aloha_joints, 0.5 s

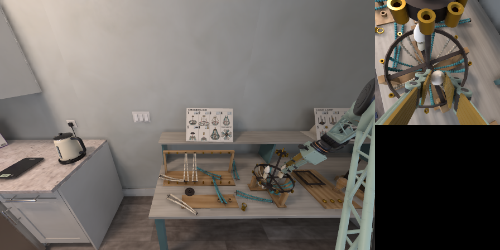R joints 45 54 80 31 56 54, 766 -523 201, 24 37 -90, 87 -48 4, 31. Torso joints 166. Base. Camera 72 209 881, 91 -1 -42, -1 -100 0
[0.781, 0.936, 1.397, 0.549, 0.984, 0.936, 0.18, 0.166, 0.000, 0.000, 0.000]

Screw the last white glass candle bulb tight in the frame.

[0.746, 0.795, 1.745, 0.873, 0.468, 1.446, 0.16, 0.166, 0.000, 0.000, 0.000]
